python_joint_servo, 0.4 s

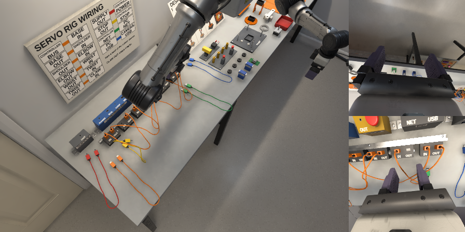R joints -10 53 -103 129 -3 -78 95, -140 -222 925, -29 -5 -95, -8 100 -3, 44. L joints 11 25 -32 105 27 -99 36, 402 198 944, 0 0 -100, 0 -100 0, 94. Torso joints 571. Base. Camera 340 -798 1760, -32 40 -86, 79 62 0
right.servo_j([-0.173, 0.928, -1.800, 2.244, -0.052, -1.361, 1.652])
right.gripper.move(0.044)
left.servo_j([0.184, 0.431, -0.564, 1.824, 0.467, -1.733, 0.622])
left.gripper.move(0.094)
torso.move(0.571)
base.move(0.000, 0.000, 0.000)

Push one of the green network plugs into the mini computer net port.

right.servo_j([0.016, 0.838, -1.702, 2.205, 0.536, -1.424, 1.458])
